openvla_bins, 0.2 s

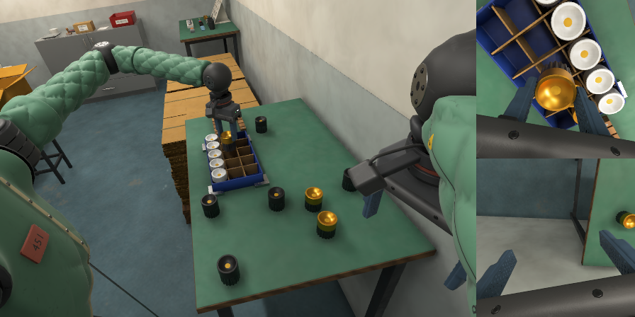R 219 104 350, 11 79 61, -44 -51 74, 110. L -37 -82 951, 12 79 61, -82 -27 51, 49. Base. Camera 638, -12 -79 -61

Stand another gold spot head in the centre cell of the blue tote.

128 128 128 128 128 128 255 128 136 134 128 128 128 91 128 128 128
